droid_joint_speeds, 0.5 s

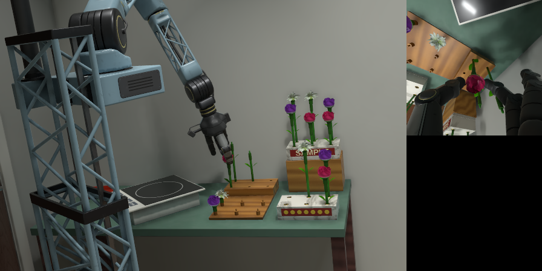R joints -44 65 -30 126 -41 -23 12, 566 90 162, 24 -10 -97, 50 86 4, 38, tips 0 -32 176, 30 106 171, 0 29 179, -30 105 171. Torso joints 846. Camera -715 -1321 666, 63 75 -21, 74 -66 -13

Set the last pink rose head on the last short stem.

[0.00, 0.00, 0.00, 0.00, 0.00, 0.00, 0.00, 0.74, 0.000, -0.011, 0.002, 0.000, 0.000, 0.000, 0.000, 0.017, 0.004, 0.000, 0.000, 0.000, 0.000]
